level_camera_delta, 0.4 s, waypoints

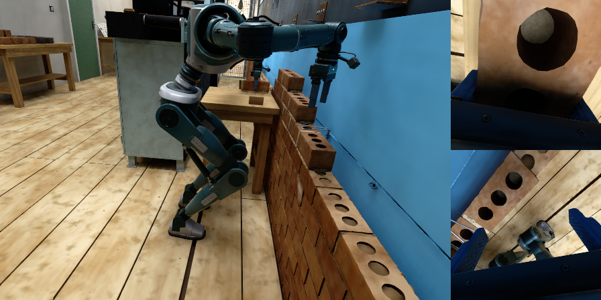R 322 173 852, 0 100 0, -58 0 -81, 110. L 246 324 1938, -1 100 -7, -5 -7 -100, 85. Base. Camera 979, 3 40 92, 100 -7 0

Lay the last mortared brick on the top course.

R500500499500500500500 L487448351451514506485 B500500500
